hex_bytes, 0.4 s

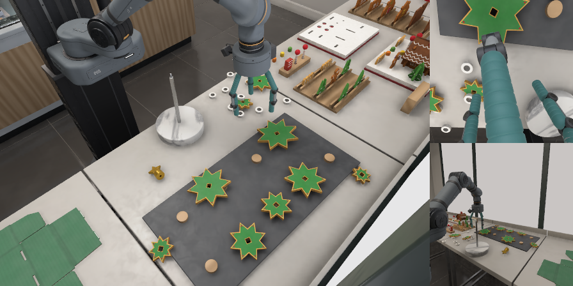R 95 621 668, 8 100 -2, 2 -2 -100, 105. Base. Camera 725, -3 77 64, 100 3 0

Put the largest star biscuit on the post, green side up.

A188509BB7FF85F4AC2E0800800800
